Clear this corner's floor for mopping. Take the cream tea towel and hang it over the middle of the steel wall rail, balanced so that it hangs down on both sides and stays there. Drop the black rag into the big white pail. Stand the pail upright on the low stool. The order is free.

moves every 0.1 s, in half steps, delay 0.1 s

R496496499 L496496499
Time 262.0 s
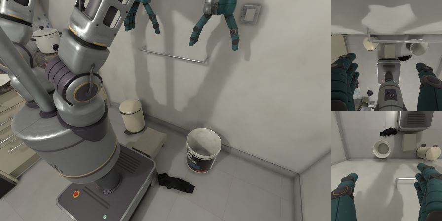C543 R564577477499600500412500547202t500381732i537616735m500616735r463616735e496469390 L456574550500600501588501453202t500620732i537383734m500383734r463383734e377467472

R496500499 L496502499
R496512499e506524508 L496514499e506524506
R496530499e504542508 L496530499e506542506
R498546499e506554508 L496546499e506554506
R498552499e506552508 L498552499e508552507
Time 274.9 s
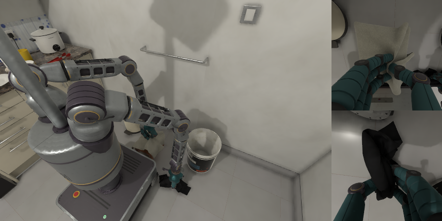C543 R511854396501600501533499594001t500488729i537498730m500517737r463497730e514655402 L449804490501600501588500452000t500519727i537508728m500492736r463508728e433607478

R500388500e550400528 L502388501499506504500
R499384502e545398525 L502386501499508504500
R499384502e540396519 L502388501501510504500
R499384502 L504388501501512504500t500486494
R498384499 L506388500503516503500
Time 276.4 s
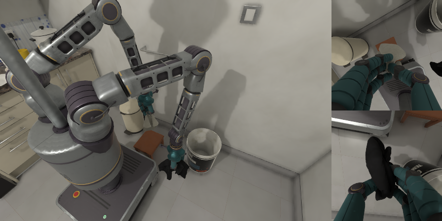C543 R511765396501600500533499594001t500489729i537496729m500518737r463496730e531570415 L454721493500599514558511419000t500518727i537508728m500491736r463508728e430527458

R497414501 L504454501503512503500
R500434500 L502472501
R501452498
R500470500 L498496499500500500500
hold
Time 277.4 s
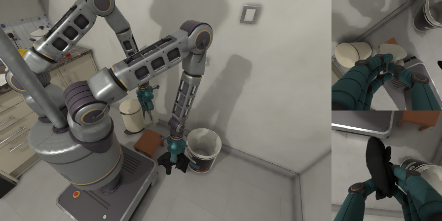C543 R511744396500600500533500594001t500489729i537496729m500518737r463496730e527547411 L455711493500599516551514415000t500518727i537508728m500491736r463508728e427519454

hold
hold
hold
hold
hold
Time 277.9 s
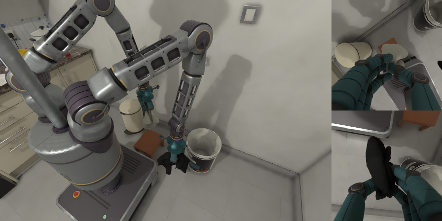C543 R511744396500600500533500594001t500489729i537496729m500518737r463496730e527547411 L455711493500599516551514415000t500518727i537508728m500491736r463508728e427519454

hold
hold
hold
hold
hold
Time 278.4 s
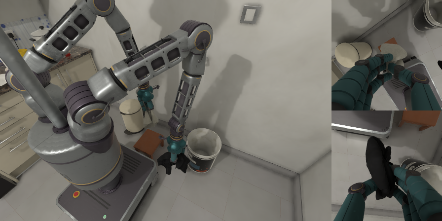C543 R511744396500600500533500594001t500489729i537496729m500518737r463496730e527547411 L455711493500599516551514415000t500518727i537508728m500491736r463508728e427519454

hold
hold
hold
hold
hold
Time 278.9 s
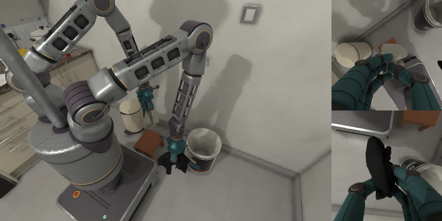C543 R511744396500600500533500594001t500489729i537496729m500518737r463496730e527547411 L455711493500599516551514415000t500518727i537508728m500491736r463508728e427519454

hold
hold
hold
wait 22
Li500493500r500493500
hold
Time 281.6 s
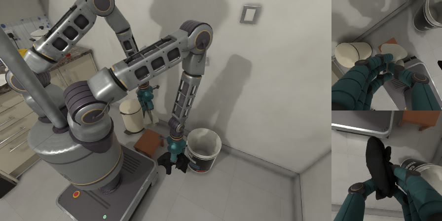C543 R511744396500600500533500594001t500489729i537496729m500518737r463496730e527547411 L455711493500599516551514415000t500518727i537508728m500491736r463508728e427519454

Li500493500r500493500
Li500492501r500492501
Li500491502r500491502
Li500490502r500490502
Li500490502r500490502
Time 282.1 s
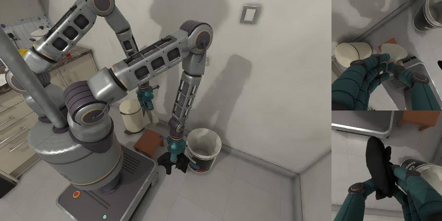C543 R511744396500600500533500594001t500489729i537496729m500518737r463496730e527547411 L455711493500599516551514415000t500518727i537497729m500491736r463497729e427519454

Li500489502r500489502
Li500489503r500489503
Li500488503r500489503
Li500488502r500489502
Li500489501r500489501
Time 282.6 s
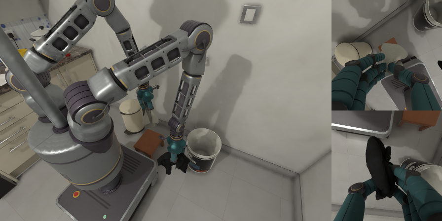C543 R511744396500600500533500594001t500489729i537496729m500518737r463496730e527547411 L455711493500599516551514415000t500518727i537480733m500491736r463481733e427519454

Li500490501r500489501
hold
hold
hold
R503490503500504500500 L502478501502504501500
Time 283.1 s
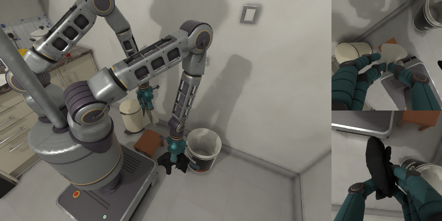C543 R511744396500600500533500594001t500489729i537496729m500518737r463496730e527547411 L455711493500599516551514415000t500518727i537467734m500491736r463467734e427519454

R506484506500510500500 L504456501502508501500
R510478509500512500500 L506432502504510501500
R511476512503514499500 L506418502506512502500
R515472513503516499500 L511402504506516502500
R517470514503518499500 L512390502506518502500e441432481
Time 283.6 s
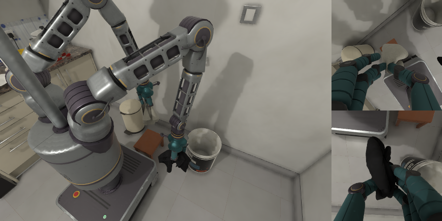C543 R513740398500600500541499591001t500489729i537496729m500518737r463496730e526543409 L457699494501598519544517412000t500518727i537467734m500491736r463467735e422510449

R519466519502522501500 L511384504506518502500e434432483
R521462521502524501500 L513384504508518502500e435436481
R522460522503526499500 L513382504507518504500
R522462522503526499500 L513382504507518504500
R522464522503526499500r500497499 L513382504508518502500
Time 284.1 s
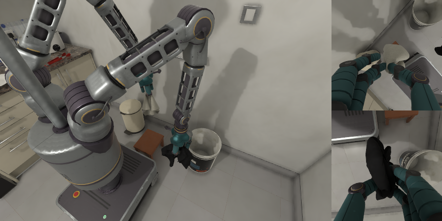C543 R519732403501600502558498581001t500489729i537496729m500518737r463496730e524534404 L460670495503597524529522407000t500518727i537467734m500491736r463467735e404492443

R526464523503526499500 L513382504508518502500
R526466525503526499500t500520490 L511382504507518504500
R529470526503524499500 L511382504507518504500
R531474529503524499500t500520490m500475490 L513382504508518502500
R534478532503526499500 L513382504508518502500
